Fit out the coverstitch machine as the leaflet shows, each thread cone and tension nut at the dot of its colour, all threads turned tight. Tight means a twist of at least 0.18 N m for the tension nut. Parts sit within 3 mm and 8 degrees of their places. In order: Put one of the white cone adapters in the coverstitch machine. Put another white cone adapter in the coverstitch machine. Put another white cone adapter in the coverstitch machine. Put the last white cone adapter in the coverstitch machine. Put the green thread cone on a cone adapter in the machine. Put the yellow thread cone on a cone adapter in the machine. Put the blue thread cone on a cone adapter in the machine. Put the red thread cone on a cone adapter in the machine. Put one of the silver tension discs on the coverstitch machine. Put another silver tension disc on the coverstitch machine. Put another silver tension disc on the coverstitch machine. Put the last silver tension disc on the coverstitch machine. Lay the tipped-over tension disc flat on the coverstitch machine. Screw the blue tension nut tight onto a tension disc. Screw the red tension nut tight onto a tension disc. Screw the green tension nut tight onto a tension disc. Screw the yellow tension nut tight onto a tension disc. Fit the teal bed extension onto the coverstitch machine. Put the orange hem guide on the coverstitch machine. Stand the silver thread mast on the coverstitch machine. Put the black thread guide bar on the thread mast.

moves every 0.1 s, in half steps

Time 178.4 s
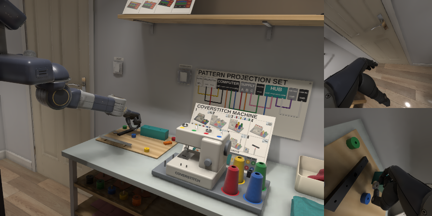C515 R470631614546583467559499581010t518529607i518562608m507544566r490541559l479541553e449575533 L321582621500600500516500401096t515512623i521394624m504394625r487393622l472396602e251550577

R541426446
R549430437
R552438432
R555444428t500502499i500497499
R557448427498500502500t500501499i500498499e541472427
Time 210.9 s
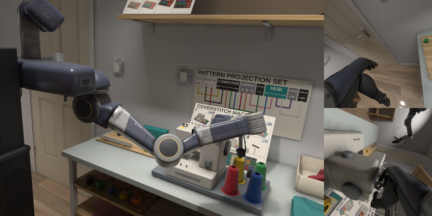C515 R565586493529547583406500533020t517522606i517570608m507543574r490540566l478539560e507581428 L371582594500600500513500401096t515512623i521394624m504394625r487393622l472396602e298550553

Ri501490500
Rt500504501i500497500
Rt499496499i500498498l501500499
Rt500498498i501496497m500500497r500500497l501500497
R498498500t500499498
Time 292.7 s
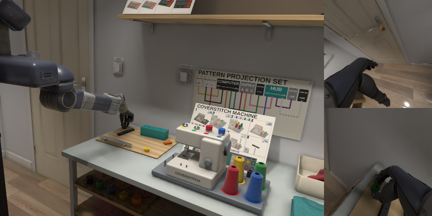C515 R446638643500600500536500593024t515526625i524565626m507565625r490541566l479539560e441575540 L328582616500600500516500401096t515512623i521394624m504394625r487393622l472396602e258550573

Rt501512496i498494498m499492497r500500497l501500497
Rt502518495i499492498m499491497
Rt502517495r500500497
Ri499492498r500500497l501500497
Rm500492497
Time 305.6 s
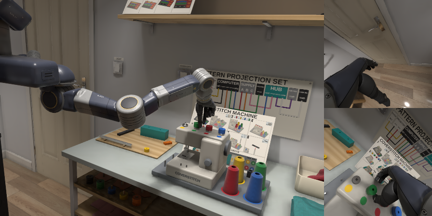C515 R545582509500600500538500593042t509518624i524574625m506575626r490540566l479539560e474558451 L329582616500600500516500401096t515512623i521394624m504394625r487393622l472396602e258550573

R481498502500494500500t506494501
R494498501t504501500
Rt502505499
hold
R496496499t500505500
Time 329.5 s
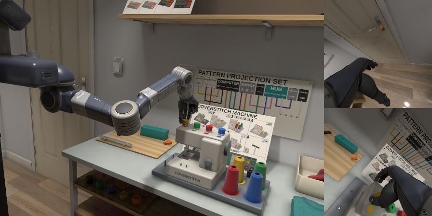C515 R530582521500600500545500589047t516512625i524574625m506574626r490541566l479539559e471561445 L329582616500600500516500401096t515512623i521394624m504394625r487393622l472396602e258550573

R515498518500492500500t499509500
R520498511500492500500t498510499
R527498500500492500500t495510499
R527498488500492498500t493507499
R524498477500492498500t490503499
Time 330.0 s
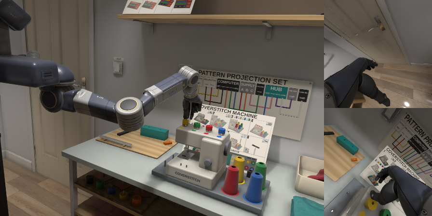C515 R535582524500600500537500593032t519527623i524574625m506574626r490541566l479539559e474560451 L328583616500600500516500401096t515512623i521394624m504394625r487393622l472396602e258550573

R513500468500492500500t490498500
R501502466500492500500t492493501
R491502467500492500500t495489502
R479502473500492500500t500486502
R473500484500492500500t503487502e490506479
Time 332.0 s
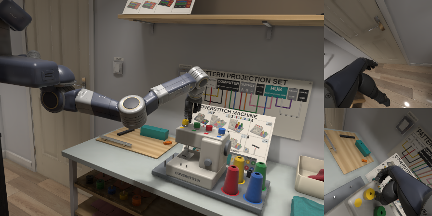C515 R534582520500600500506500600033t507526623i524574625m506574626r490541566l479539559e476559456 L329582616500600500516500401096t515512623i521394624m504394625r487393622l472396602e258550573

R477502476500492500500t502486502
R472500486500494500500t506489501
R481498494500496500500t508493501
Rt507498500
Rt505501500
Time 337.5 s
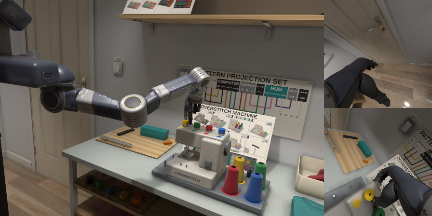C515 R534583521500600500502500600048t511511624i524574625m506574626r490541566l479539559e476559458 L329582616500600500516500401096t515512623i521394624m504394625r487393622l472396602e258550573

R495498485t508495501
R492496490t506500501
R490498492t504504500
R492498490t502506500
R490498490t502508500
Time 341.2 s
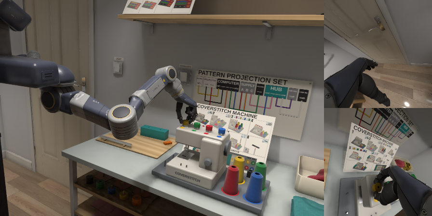C515 R530582515501600500593499536023t510528623i525563625m507568626r490542556l478541551e470564442 L329582616500600500516500401096t515512623i521394624m504394625r487393622l472396602e258550573

Rt500497500i500503500m500503500
Rt500496500i500504500m500504500r500500501l500500501
Rt502492501i499509500m499506500r500499504
Rt504493501i499510500m499504499l501498505
Ri499508500r500499507l500499503
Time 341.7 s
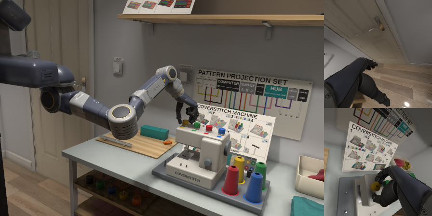C515 R530582514501600500594499535040t512520624i524574625m506574626r490541560l479540554e470564442 L329582616500600500516500401096t515512623i521394624m504394625r487393622l472396602e258550573

Rt503499500i499502500l501497504
Rt502500500r500500504l501498503
R498498500r500500502
R498498502r500500502l500500502
Rr500500501
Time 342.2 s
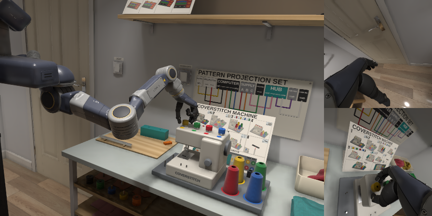C515 R530582514500600500594500535040t515519624i523575625m506574625r490540566l479538558e470564442 L329582616500600500516500401096t515512623i521394624m504394625r487393622l472396602e258550573

hold
Rl500501501
hold
R497498497500480500500
R497498497500448502500
R499498496500428500500e495514495
R501498496500424500500
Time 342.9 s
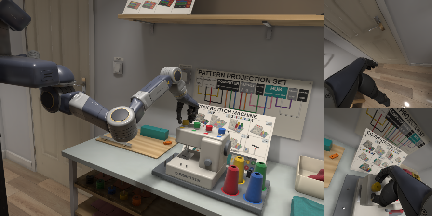C515 R530582514500600499577501564040t515519624i523575625m506574625r490540566l479539559e469566441 L329582616500600500516500401096t515512623i521394624m504394625r487393622l472396602e258550573

R500498498500424500500
R498500500502422500500
R497500497500422500500e519488535
R497498497500424498500
R498496498500444498500
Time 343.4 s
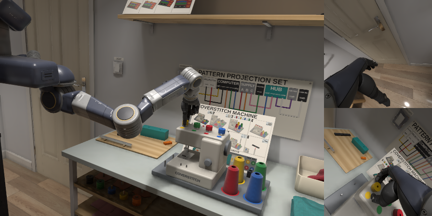C515 R530582514500600500513500599040t515519624i523575625m506574625r490540566l479539559e473565450 L329582616500600500516500401096t515512623i521394624m504394625r487393622l472396602e258550573

R498498498500474500500
hold
Rm500499500
Rt500509500i500492500m500491500
Rt500511500i500489500m500488500
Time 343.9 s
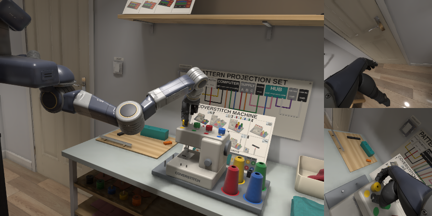C515 R530582514500600500502500600037t515521624i523573625m506572625r490540566l479539559e474563452 L329582616500600500516500401096t515512623i521394624m504394625r487393622l472396602e258550573

Rt500511500i500489500m500488500
Rt500504500i500495500m500499499
Rt501505498i500500499m500497498r500500499
R497500497t502517494i499496498m499492496r500500497l501500498
Rt502521492i499492497m499489495
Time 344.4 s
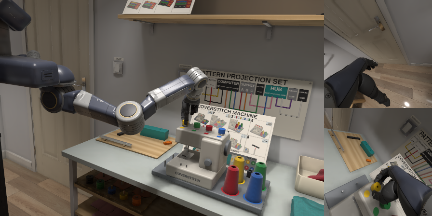C515 R530582514500600500502500600023t515529624i524566625m506567625r490540565l479539559e474564452 L329582616500600500516500401096t515512623i521394624m504394625r487393622l472396602e258550573

Rt501515495i499494498m500491496r500500497l501501497
Rt501516496i499491498m500489497r500500497
Rm500489497l500500498
Rt501516495i499492498r500500497l500500498
Rl500500498
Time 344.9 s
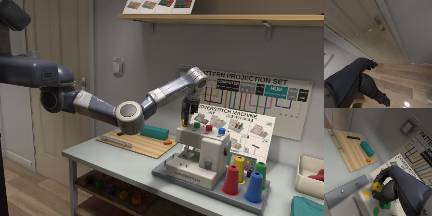C515 R530582514500600500502500600021t515529624i524565625m506566625r490540561l479540555e474564452 L329582616500600500516500401096t515512623i521394624m504394625r487393622l472396602e258550573

hold
Rt501517495r500501497l500501498
R497498497500520500500
R497498497500550500500e483514464
R498498498500568498500r500501499l500501498
R498498498500572498500t505518494
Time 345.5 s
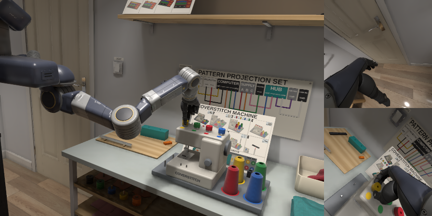C515 R530582514500600500533500594021t511530623i524564624m506566626r490541557l478541552e471566446 L329582616500600500516500401096t515512623i521394624m504394625r487393622l472396602e258550573

R500498498500572500500t508521493i498492498m499487495r499501499e484500470
R503498497500574500500t511523492i498492497m499484493r499501499
R503498495500556500500t514525491i498492497m499483493
R504498493500526498500t516525491r500501499
Rt517525491i498494498
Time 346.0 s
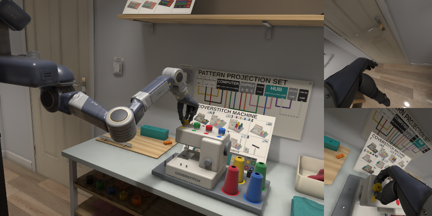C515 R529582515500600501575500567019t508530623i524561624m507568626r490542556l478542551e468566441 L328582616500600500516500401096t515512623i521394624m504394625r487393622l472396602e258550573

R506498491498504500500
hold
Rt513524491
R506496491t506512497i499497499m499491497
Rt499500500i500501500m500500501
Rt500498500i500502500m500501500
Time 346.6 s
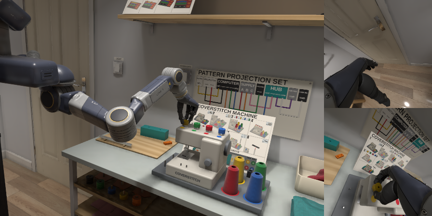C515 R529582515500600500575500566022t510529624i524562624m507569627r490543556l478542551e469566441 L329582616500600500516500401096t515512623i521394624m504394625r487393622l472396602e258550573

R504496491t500497500i500503500m500503500
Rt500497500i500503500m500504499
Rt501492500i499508500m500507499r500499502l500499502
Rt503493500i499510500m499504499r500499503l500499503
Rt504494501i499510501r500498507l501498506
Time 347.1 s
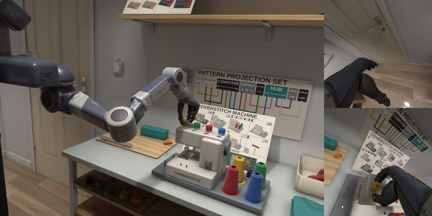C515 R530582514500600500576500565039t512521624i524573624m507575625r490542558l478541553e469566441 L329582616500600500516500401096t515512623i521394624m504394625r487393622l472396602e258550573

Ri500503501r500500505l500500504
R498498500500480500500r500499503l500500502
R498498500500450500500t501500500r500500502l500500502
R500500498500434500500r500500502e510502519
R500500498502428500500r500500502
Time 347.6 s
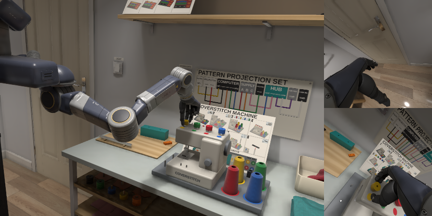C515 R530582514500600499546501589041t515519624i524575625m506575625r490541564l478540557e470566443 L329582616500600500516500401096t515512623i521394624m504394625r487393622l472396602e258550573

R498498498502428500500r500500502l500500502
R498498498500428500500
R498498500500446498500l501500501e518478537
R498498500500476498500r500499501
R497498497l501499501
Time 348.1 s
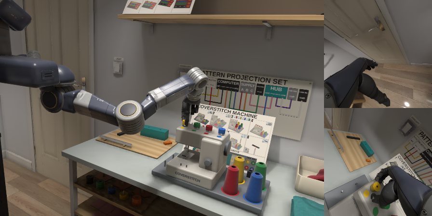C515 R531582514500600500502500600041t515519624i524575625m506575625r490541565l479540559e474563452 L329582616500600500516500401096t515512623i521394624m504394625r487393622l472396602e258550573

Ri500499500m500499500
Rt500509500i500491500m500491500
Rt500512500i500488500m500488500
Rt500511500i500488500m500488500
Rt500499500i499500500m500500499
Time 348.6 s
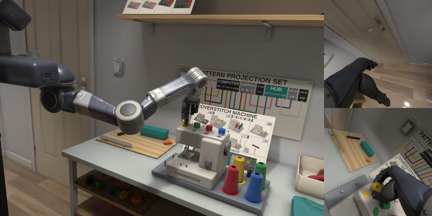C515 R530582514500600500502500600024t515527625i524566626m506566626r490540566l479539560e474563452 L329582616500600500516500401096t515512623i521394624m504394625r487393622l472396602e258550573

Rt501507498i499498499m500498498r500501499l500500499
Rt502518494i498493497m500493496r500500497l500500497
Rt503526490i498488495m499488495l501500497
Rt503523491i498487496r500500497
Rt502521493m499487496r500500497l501501497
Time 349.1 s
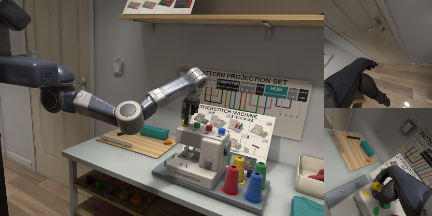C515 R530583514500600500502500600021t516530623i523566625m505566625r490540563l479539557e474563452 L329582616500600500516500401096t515512623i521394624m504394625r487393622l472396602e258550573

Rt501516495i499489497m500490497r500500497
Rr500500497
Rr500500497l500500498
Rl500500498
Rt500517495r500501497l500500498
R498498498500522500500
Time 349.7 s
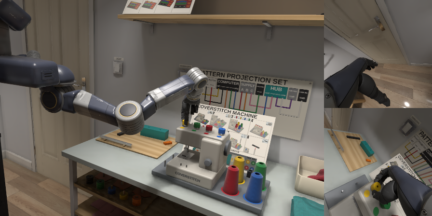C515 R530582514500600500505500600022t515529624i524565625m506566625r490540558l479540553e474563452 L329582616500600500516500401096t515512623i521394624m504394625r487393622l472396602e258550573

R498498498500556500500l500501499
R498498498500578500500e476514452
R500498498500584500500t504520493i498490497m500489496r499501499l500501499
R501498496500584500500t508523492i498490497m500487495l500501499
R503498495500584498500t512525491i497490497m499485494r499501499
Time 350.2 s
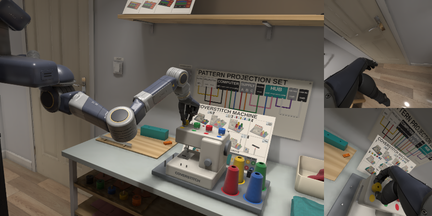C515 R530583515499600500569500572018t504531622i525561624m507567625r490542556l478541551e469566442 L328582616500600500516500401096t515512623i521394624m504394625r487393622l472396602e258550573

R504498493500564498500t516525491r500502499e498484491
R504496491500532498500t519525491m498484493e501482496
Rt522525491e502490500
hold
Rt520525491
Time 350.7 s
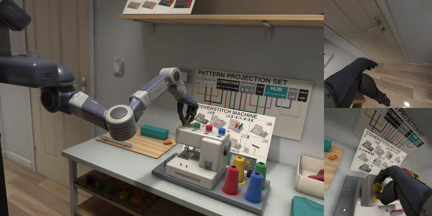C515 R530583515500600501582499557018t503531622i525560624m506567625r490543556l478542551e468564440 L329582616500600500516500401096t515512623i521394624m504394625r487393622l472396602e258550573

Rt511512498i499496499m499492498
Rt499500500i500499500m501500500
R504494491498504502500t500498500i500501500m500501500
Rt500497500i499503500m500503500
Rt501496500i499504500m500503500
R502498492t504490501i500509500m500508500r500498502l500499502
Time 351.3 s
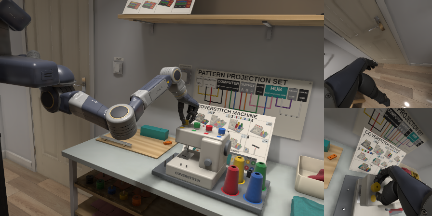C515 R530582514500600500583500556025t502528622i525565625m507570626r490543556l478542551e469563440 L329582616500600500516500401096t515512623i521394624m504394625r487393622l472396602e258550573

Rt508491502i499510500m500505500r500499504l500499503
Rt509493502i499510500m500502500r500498507l501497504
Rt508497501i498504500r500499506l501499505
R494490507r500500504
R490478518t503500500r500500502l500500503
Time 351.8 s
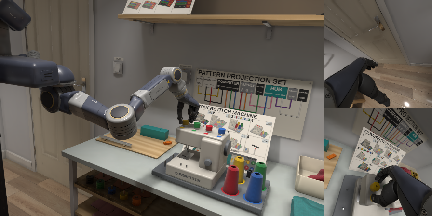C515 R530581514500600500583501555041t513519624i524575625m507574626r490541563l479539557e469563441 L329582616500600500516500401096t515512623i521394624m504394625r487393622l472396602e258550573

R479482538498496498500t501492500i500507500m499509499r500500502
R468500561499494496500t501487500i500513500m499514499l500500502
R462518580499492496500r500500502
R460528587497490497500m500506500r500499501e519502543
R458534589495488497500
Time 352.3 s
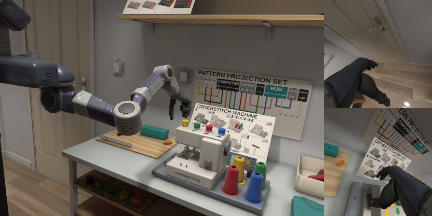C515 R522583532502600498580500561066t515507624i523588625m506588625r490541566l478539559e473562450 L329582616500600500516500401096t515512623i521394624m504394625r487393622l472396602e258550573

R456534589495486495500
R455532590497486493500
R457528591497484493500e515502561
R457528591495484495500e513498569
R457528591495484493500e510502574
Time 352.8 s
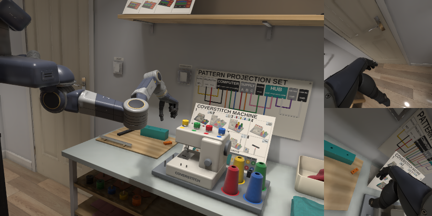C515 R511592558508599494570499571067t515506624i523588625m506588625r490540566l478539559e478563467 L329582616500600500516500401096t515512623i521394624m504394625r487393622l472396602e258550573

R455530590495484493500e506504575
R455532590495484493500e502506576
R458532589495484493500e497504577
R458532589495484495500e492504582
R458532589497484495500e487502585
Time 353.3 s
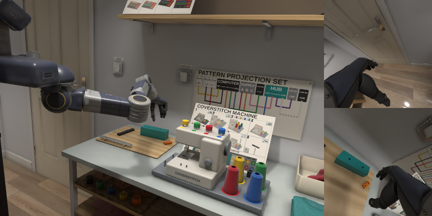C515 R499602583515598490558499582067t515506624i523588625m506588625r490540566l478539559e478564489 L329582616500600500516500401096t515512623i521394624m504394625r487393622l472396602e258550573

R458532589497486493500
R458530589497486493500
R455530590497486495500
R458530587497488495500
R459532583499490496500
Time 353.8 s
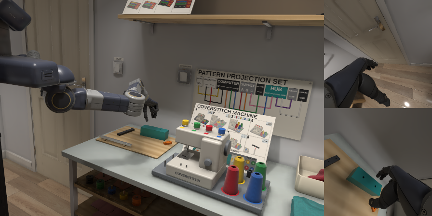C515 R489610607521597489547500588067t515506624i523588625m506588625r490540566l478539559e470566513 L329582616500600500516500401096t515512623i521394624m504394625r487393622l472396602e258550573

R469532567499492496500
R481530541e469502546
R490522518500498498500
hold
R500500498
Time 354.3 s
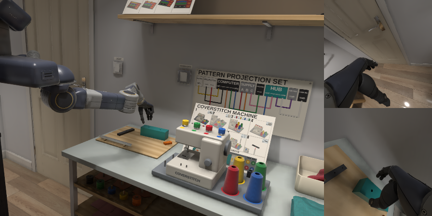C515 R483618620524596488543500590067t515506624i523588625m506588625r490540566l478539559e463567523 L329582616500600500516500401096t515512623i521394624m504394625r487393622l472396602e258550573

hold
hold
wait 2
R501498494
hold
hold
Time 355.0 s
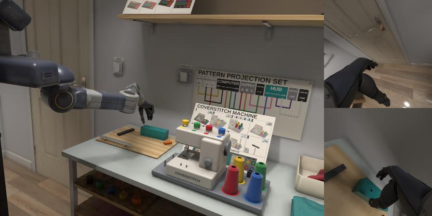C515 R483618620524596489543500590067t515506624i523588625m506588625r490540566l478539559e463567522 L329582616500600500516500401096t515512623i521394624m504394625r487393622l472396602e258550573

R500502498
R500522498
R498542498t500506500i500495500m500496500
R499550496t500512500i500487500m500488500
R500544498t500502500i500496500m500495500
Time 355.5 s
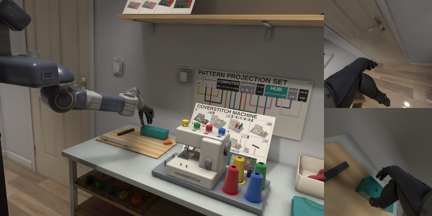C515 R483626620524596489543500590057t515511624i523583625m506584625r490540566l478539559e462571522 L329582616500600500516500401096t515512623i521394624m504394625r487393622l472396602e258550573

R500524498t501510499i500496500m500496499r500500499l501500499
Rt502523496i499492499m500494498r500500497l501500498
R498502498t503536492i499484498m500486497l501500497
R498500498t503534491i499482497m500484496r500500497
Rt503535491i499480497m500481496r500500497l500500498
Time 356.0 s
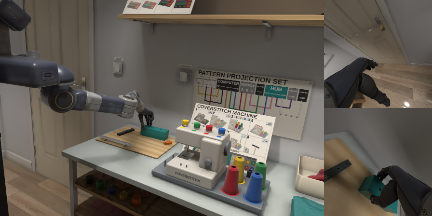C515 R483629620524596489543500590050t515516624i524581625m506581625r490540563l479540557e462573523 L329582616500600500516500401096t515512623i521394624m504394625r487393622l472396602e258550573

Rr500500497l500500498
Ri498480497r500500497l500500498
Rt503536490r500500497l500501498
R499498496t504534491i498482497m499483496l500501498
R501482486500496500500
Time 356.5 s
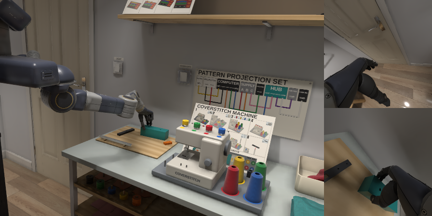C515 R483629620524596489543500590050t514515624i524580625m507580625r490540559l479540554e462572523 L329582616500600500516500401096t515512623i521394624m504394625r487393622l472396602e258550573

R504464472500490500500t504532492i499483497m499484496r500501498l500501498
R508458444502482500500m499485496e543490436
R510464418502476500500t502531492e551496407
R513474403500472500500i499484497r499501499l500501499e546504395
R514482401498468500500e536506395
